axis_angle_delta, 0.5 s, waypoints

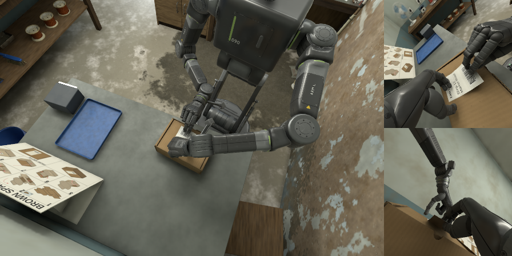R 423 -42 104, 90 9 -42, 42 4 91, 0, tips 15 41 124, 24 52 125, 6 52 124, -10 43 56, -22 42 51. L 513 -10 97, -1 13 -99, -10 99 13, 40, tips 15 -18 125, 24 -74 125, 6 -74 125, -10 -40 66, -21 -39 60. Base. Camera 725 131 900, -37 -19 -91, -53 85 4

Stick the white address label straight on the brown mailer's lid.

right position: 0.0 0.0 0.0; rotation: -0.28 0.79 0.54 0.1; thumb: 0.1 0.9 -0.3; index: -0.2 -0.4 -0.1; middle: 0.0 -0.4 -0.2; ring: 0.0 -0.1 0.0; little: 0.0 0.0 0.0
left position: -2.3 0.1 -0.7; rotation: 0.97 0.24 0.06 0.7; gripper: 4.4; thumb: 0.0 0.0 0.0; index: 0.0 -0.4 0.1; middle: 0.0 -0.4 0.1; ring: 0.0 0.0 0.0; little: 0.0 0.0 0.0
base: 0.0 0.0 0.0
